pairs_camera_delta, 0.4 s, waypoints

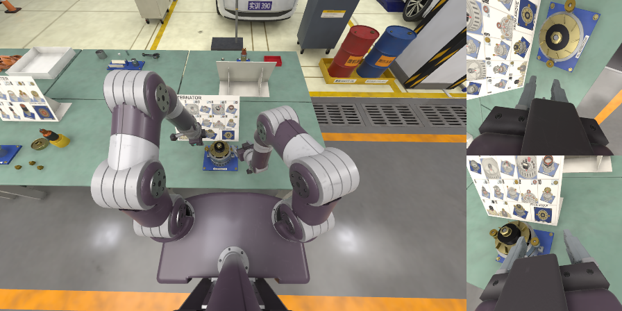R 41 -54 842, -30 -42 86, 93 -31 17, 76. L -166 -78 792, 3 17 99, 8 98 -17, 33. Base. Head 0 62. Camera 907, 0 -47 -88

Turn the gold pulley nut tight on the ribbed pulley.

R: position x=+25 y=-5 z=-1 rotation rx=-4.4 ry=+3.2 rz=+2.3 | L: position x=-17 y=+4 z=-6 rotation rx=+3.3 ry=-2.1 rz=-8.2 | base forward=+0 left=+0 turn_left=+0.0 | head pan=-0.1 tilt=+0.0
